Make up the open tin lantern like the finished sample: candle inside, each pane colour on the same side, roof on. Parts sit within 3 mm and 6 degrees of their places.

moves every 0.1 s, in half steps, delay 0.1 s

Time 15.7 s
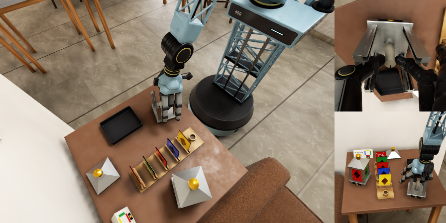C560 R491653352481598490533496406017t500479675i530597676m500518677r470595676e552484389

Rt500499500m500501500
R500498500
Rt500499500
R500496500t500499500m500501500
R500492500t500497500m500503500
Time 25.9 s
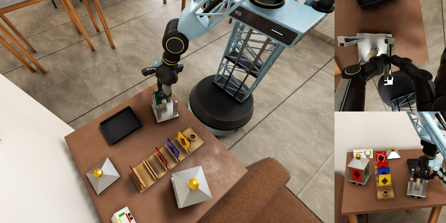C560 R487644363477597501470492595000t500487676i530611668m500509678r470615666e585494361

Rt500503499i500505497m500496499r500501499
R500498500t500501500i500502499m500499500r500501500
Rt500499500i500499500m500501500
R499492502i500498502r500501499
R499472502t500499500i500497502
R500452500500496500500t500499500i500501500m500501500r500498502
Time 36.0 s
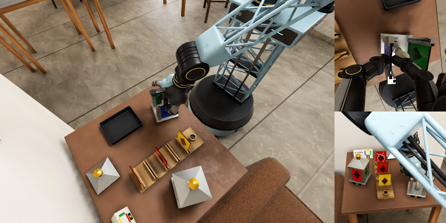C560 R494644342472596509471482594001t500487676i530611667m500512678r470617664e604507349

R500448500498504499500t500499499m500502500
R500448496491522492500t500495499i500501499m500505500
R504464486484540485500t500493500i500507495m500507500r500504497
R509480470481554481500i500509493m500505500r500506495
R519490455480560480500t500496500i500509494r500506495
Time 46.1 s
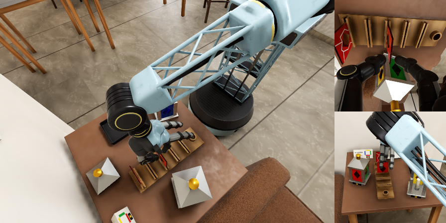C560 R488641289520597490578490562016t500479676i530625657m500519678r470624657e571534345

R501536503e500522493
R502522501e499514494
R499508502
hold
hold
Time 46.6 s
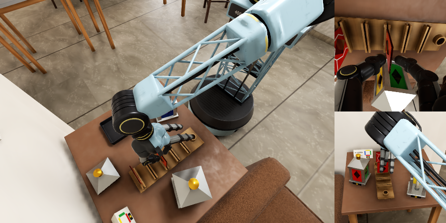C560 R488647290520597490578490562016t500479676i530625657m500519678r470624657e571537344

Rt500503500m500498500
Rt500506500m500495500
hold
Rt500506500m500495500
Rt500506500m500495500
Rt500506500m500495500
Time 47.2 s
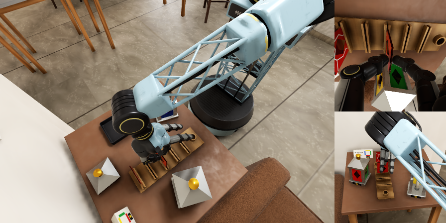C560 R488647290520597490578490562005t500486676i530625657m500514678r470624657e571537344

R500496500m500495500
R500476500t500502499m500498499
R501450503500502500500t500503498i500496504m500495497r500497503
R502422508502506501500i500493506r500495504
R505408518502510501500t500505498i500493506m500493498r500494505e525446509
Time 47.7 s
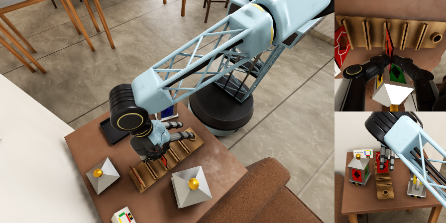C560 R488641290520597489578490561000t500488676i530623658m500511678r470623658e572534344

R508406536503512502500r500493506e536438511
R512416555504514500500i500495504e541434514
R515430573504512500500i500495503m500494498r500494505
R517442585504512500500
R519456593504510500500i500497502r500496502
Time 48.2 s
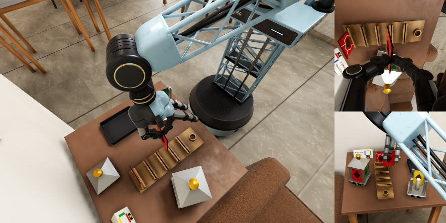C560 R490619303517598489585491552000t500489676i530614666m500511678r470615665e581517348

R521466597504510500500i500497502r500498501e536446521
R522476599504508500500r500498501e535452520
R521480601504508500500e529456521
R521482604504508500500e525458523
R521486604504508500500e521460523
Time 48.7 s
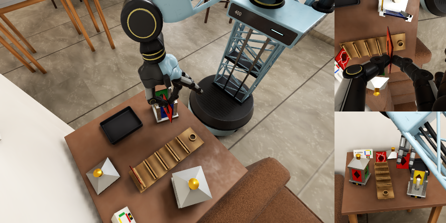C560 R495611329515598490589491544000t500489676i530611668m500511678r470611667e590502354

R521488601504508500500e518464524
R520494598506508499500e513470520
R517506582506510499500e510484511
R511512557504512500500
R505512529504508500500
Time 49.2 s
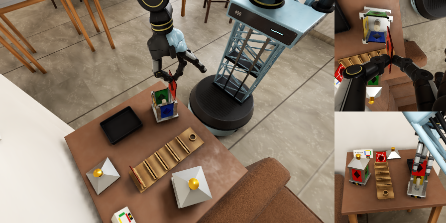C560 R500610353514599490593490536000t500489676i530610668m500511678r470611667e595493360

hold
hold
hold
R501508498503500499500
R501518498504502500500
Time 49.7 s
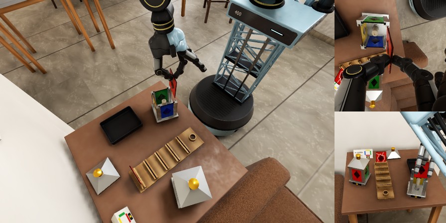C560 R500611355514599492594490534000t500489676i530610668m500511678r470611667e595493360

R500520496
R502516494
R500510496
R500510496
R501508498
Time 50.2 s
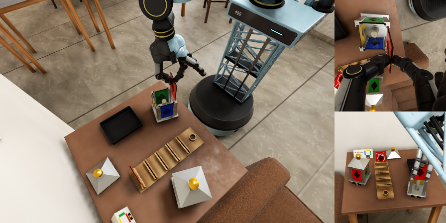C560 R500615354513599493594489533000t500489676i530610668m500511678r470611667e595496358

R500510500
R498512506496500500500
R495518511489500498500
R495526516488500497500
R495536516490500496500
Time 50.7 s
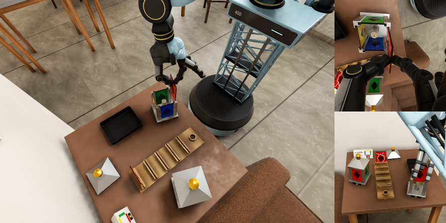C560 R500619355514598489594490533000t500489676i530610668m500511678r470611667e593496359

R498554506494500498500e469522492
R499566502e474536481
R497574501e474542478
R497572501e474540481
R500560500e479534484
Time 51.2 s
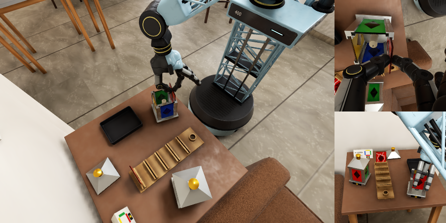C560 R499635356516598486594490534000t500489676i530610668m500511679r470611667e585502356

R500544500e484526488
R499528502e488518492
R497518501e493512496
Re496506500
hold
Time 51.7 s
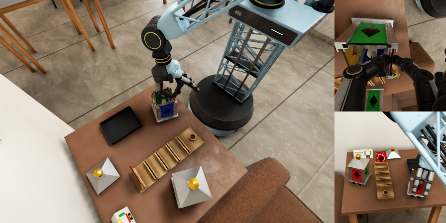C560 R499644356516598486594490534000t500490676i530610668m500512679r470611667e581508353

R500500500
hold
Rt500502500m500494498
Rt500501500m500498499
R500498500t500499500m500501500
hold
R500494500m500501500
R500472500t500499500
R498450499497496501500t500497500m500503500
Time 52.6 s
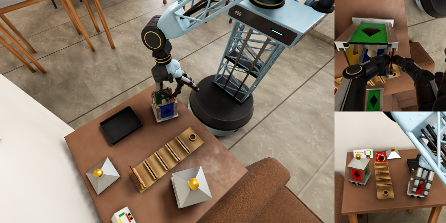C560 R499643356515598486594490533002t500489676i530610668m500514679r470611667e581508353

R494448494496480507500t500492500i500505497m500506499r500504497e516468515
R485462483494460513500t500489500i500509493m500508499r500509494e516474512
R465476459491448518500t500487499i500511492m500510499r500511492e502488508
R446482439492446521500t500487500i500509493m500510500r500509493e488500504
R433488431493450519500t500487500i500506495m500511500e479514496
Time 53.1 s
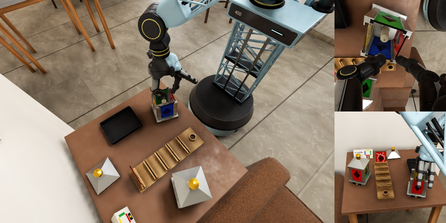C560 R494633350510598484580501560022t500478676i530620661m500523678r470621660e584501357

R429492421494456517500t500489500m500509500r500504496e472524492
R427496418495464516500t500493500m500505500e466534490
R426498419496468514500i500501499e464538489
R427498420496466514500i500501499r500505496e463540491
R427500420496462517500r500503497
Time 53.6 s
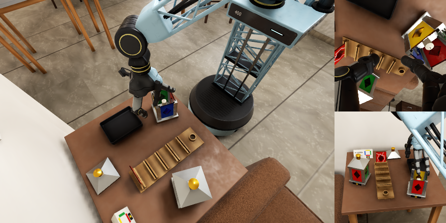C560 R476631329503599483552513584043t500466676i530624657m500532678r470621660e576508355

R426502419497456519500r500503497
R426500419496454521500
R426500419497454519500e457546496
R427500420497454519500e456554495
R427504420499456521500
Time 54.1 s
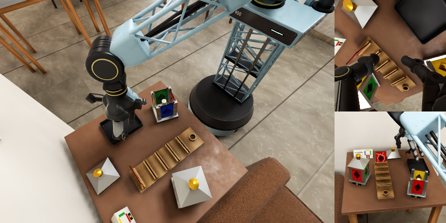C560 R457631308495598482512519598044t500465676i530625657m500532678r470625657e565520353

R426508419500458519500
R426512419500458519500
R426520422500454522500
R431530425501448524500
R439540432503444525500
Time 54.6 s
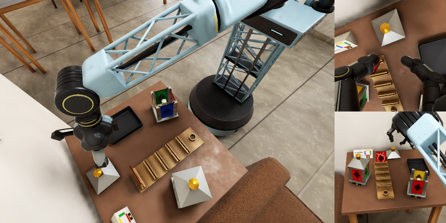C560 R438634287486597480468515594044t500465676i530625657m500532678r470625657e549539354

R451552447504444527500
R463558462505446525500
R479554477505454522500e492548497
R489548488504464517500
R498528496502480511500
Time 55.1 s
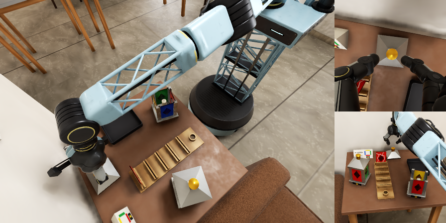C560 R429647276477595477427499569044t500465676i530625657m500532678r470625657e537559358

hold
R500500500
hold
R499506502
R493524503
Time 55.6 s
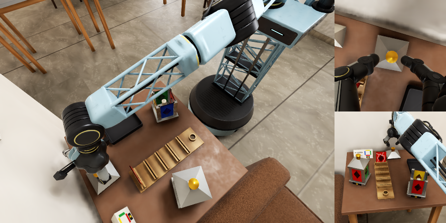C560 R428649275475594477424496565044t500465676i530625657m500532678r470625657e539560357

R490544505
R490558505
R497552501
R500532500
hold
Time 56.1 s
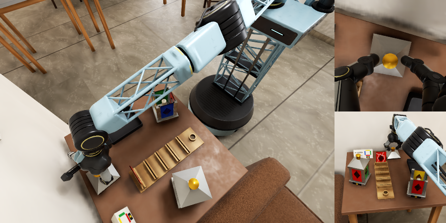C560 R427661276475594477424496565044t500465676i530625657m500532678r470625657e535568359

hold
hold
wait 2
Rt500504500m500496500
R500500500t500505500m500495500
Rt500505500m500495500
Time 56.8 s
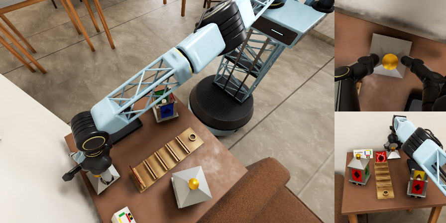C560 R427661276475594477424496565043t500466676i530625657m500532678r470625657e535569359

Rt500505500m500495500
Rt500505500m500495500
Rt500505500m500495500
Rt500505500m500495500
Rt500505500m500495500
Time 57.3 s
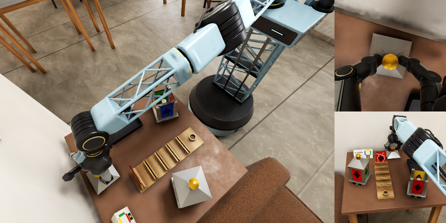C560 R427661276475594477424496565028t500473676i530625657m500524678r470625657e535569359

Rt500505500m500495500
Rt500501500m500495500
Rt500503499i500499501m500495498r500499501
Rt500507497i500494505m500489495r500494505
Rt500512496i500493506m500483493r500493506
Rt500512495i500492506m500483493r500493506
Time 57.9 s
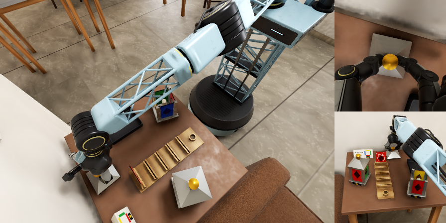C560 R427661276475594477424496565019t500477676i530622659m500519678r470622659e535569359

R500484500t500512496i500492506r500492506
R502460501500502500500i500492506r500492506
R511436509500506500500i500492505m500483493r500492506
R523426524500510500500i500492505r500492505e554410468
R535422534500512500500i500492505r500492505e570396464
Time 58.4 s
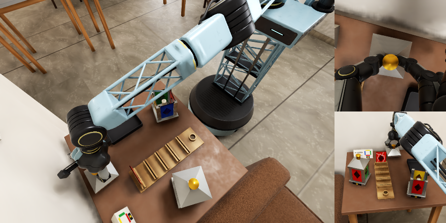C560 R428653277474594477426496567018t500478676i530610668m500519678r470611668e538563357

R544432547500510500500i500492505r500492505e576394470
R553442555500510500500i500492505r500492504
R561450565503510499500i500492504r500494503
R567454569503508499500
R570462573503508499500i500496502r500496502e574408500
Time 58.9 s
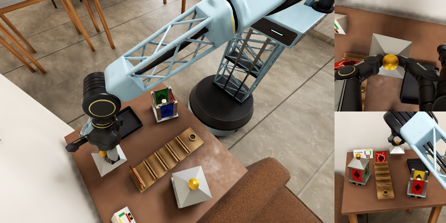C560 R440637291472593478432496573018t500478676i530598675m500519678r470599674e557534351

R570468576501508498500e572416503
R572470577504508498500
R574472578504508498500
R574474578503508499500
R571474579501508498500
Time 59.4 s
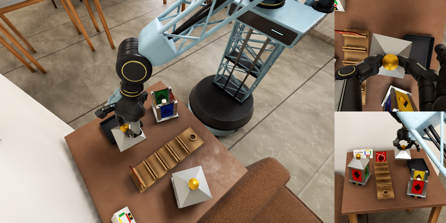C560 R459629311470594480437496578018t500478676i530596676m500519678r470596676e575511353

R571474579501510498500e558436525
R571474578504510498500
R572476577504508498500
R572476577501506498500
R571478579501506498500e550442541
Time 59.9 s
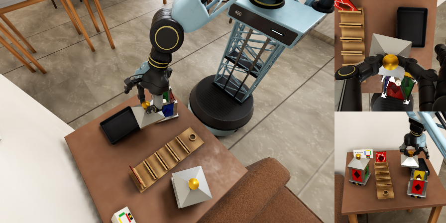C560 R477622332469594483443496582018t500478676i530596676m500519678r470596676e589492362

R573482580503508499500
R574490578503510499500
R569498577501512498500
R553514562501512498500
R536528540503512499500
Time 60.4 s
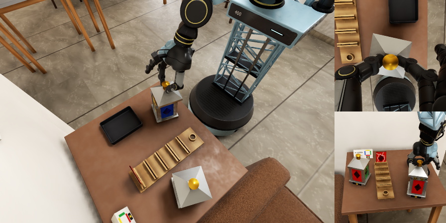C560 R495619353468594485450497587018t500478676i530596676m500519678r470596676e600476375

R518524516503508499500
R506510506
hold
hold
R483502494501500498500
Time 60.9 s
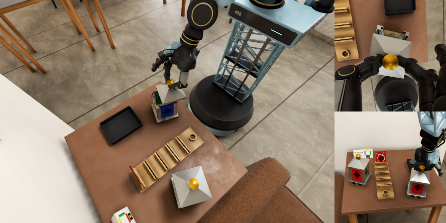C560 R499623356468594487454496589018t500478676i530596676m500519678r470596676e601475376

R469504490e491528470
R461508487503502499500e487532465
R467510488503502499500e484528473
R480512494
R493514500
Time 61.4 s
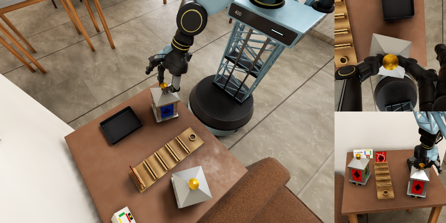C560 R491625353469594490455495589018t500478676i530596676m500519678r470596676e599481370

R500512500
R500512500
R498514499
R500514500
R502510501
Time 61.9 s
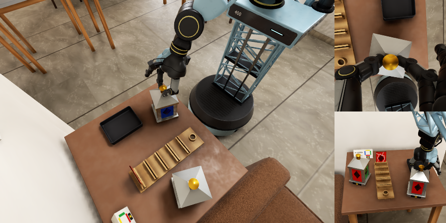C560 R491629353469594489455495589018t500478676i530596676m500519678r470596676e596483369

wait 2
R500502500t500508497i500499500m500487495r500499500
Rt500503499m500495499
R499500502t500499500i500501500m500501500r500501500
Ri500501500r500501500
R500498500t500499500
Rt500499500m500501500
R500496500t500497500m500503500
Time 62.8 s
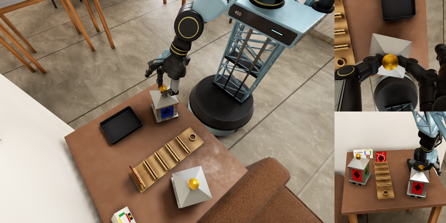C560 R491629353468594489455495589022t500476676i530596676m500521678r470596676e595483369

R499494502t500493500i500509495m500507500r500509495
R501476503t500490500i500516491m500510500r500516491
R502456501t500488500i500521487m500512500r500517490
R508436503t500488500i500516489m500512500r500516489
R516426505t500490500i500513490m500510500r500512490e552474519
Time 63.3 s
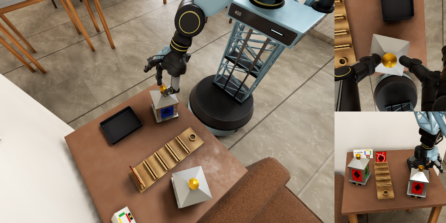C560 R491624353468594489455495589040t500467676i530610669m500530678r470610669e598481370

R533428512i500509493r500511491
R551436516i500506495
R550452518i500503497
R539466513
R522484507
